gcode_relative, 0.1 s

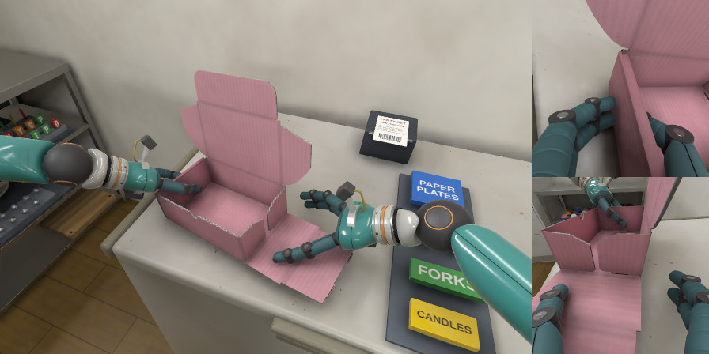R 544 -101 828, 11 88 -47, 99 -11 2, 125, tips 0 -75 146, 12 68 146, -12 67 147. L 590 145 807, 57 -59 -57, -48 -81 35, 5, tips 0 10 142, 12 -12 145, -12 -12 144. Base. Camera 194 -158 1269, 70 24 -68, 32 -95 0

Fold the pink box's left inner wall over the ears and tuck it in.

T1 G91 G1 X-2.5 Y-8.8 Z4.9 A-1.0 B-2.4 C2.7 S116.0
T1 M100 (thumb) 0.0 -0.4 -1.0
T1 M100 (index) 0.0 -4.8 -0.4
T1 M100 (middle) 0.0 -6.0 -0.3
T2 G91 G1 X-1.0 Y-0.1 Z4.4 A0.0 B0.0 C0.0 S0.5
